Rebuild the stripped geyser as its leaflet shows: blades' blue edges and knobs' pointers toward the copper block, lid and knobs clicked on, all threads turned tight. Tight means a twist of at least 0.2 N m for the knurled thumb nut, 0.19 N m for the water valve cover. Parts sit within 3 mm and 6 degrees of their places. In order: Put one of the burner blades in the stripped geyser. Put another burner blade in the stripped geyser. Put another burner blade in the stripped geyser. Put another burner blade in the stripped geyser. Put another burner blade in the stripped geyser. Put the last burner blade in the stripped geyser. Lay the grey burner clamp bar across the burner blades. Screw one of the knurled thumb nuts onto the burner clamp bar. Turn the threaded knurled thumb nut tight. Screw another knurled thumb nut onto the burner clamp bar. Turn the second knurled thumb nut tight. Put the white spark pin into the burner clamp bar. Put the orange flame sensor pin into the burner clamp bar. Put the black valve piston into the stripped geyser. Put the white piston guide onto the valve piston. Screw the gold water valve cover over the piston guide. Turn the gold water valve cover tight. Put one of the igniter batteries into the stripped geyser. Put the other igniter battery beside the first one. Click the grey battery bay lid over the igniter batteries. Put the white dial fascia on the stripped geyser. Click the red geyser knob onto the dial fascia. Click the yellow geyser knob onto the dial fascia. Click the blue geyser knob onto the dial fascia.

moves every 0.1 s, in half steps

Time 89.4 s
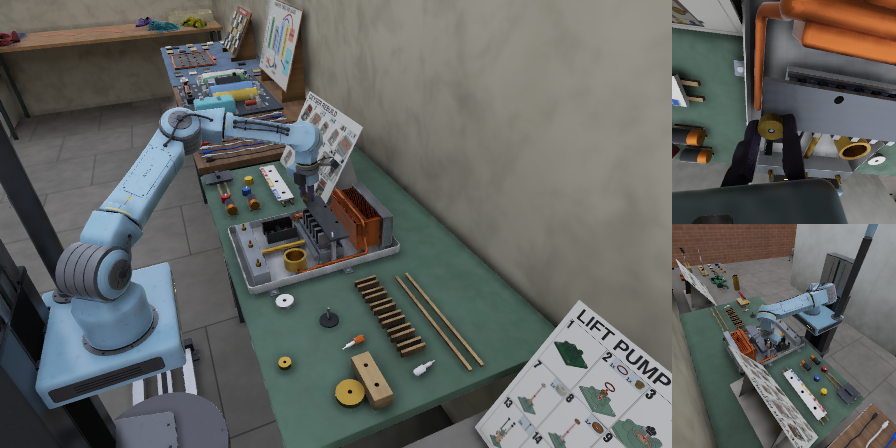C535 R476669529500600499570499429025e397604511

R487504494501614497500
R488504495499604498500e475548526
R489504497500590500500e482546522
R493504499500562500500
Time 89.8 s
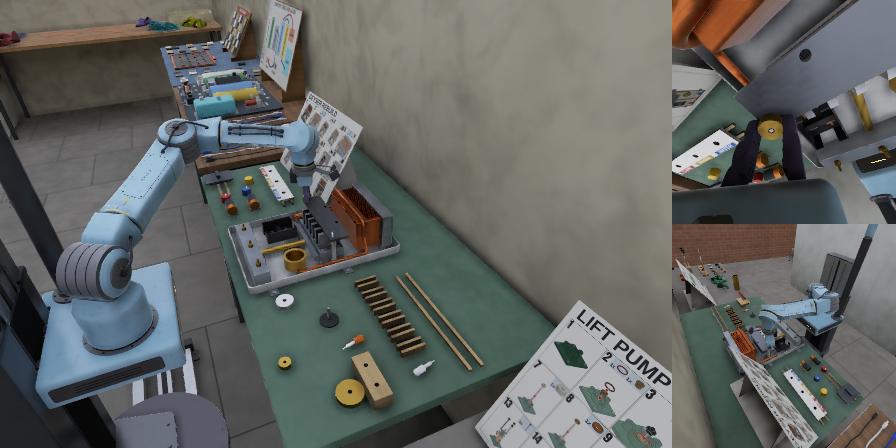C535 R474668528501600499493500400025e392613516

R496504500500526500500
hold
hold
R499504498500498500510
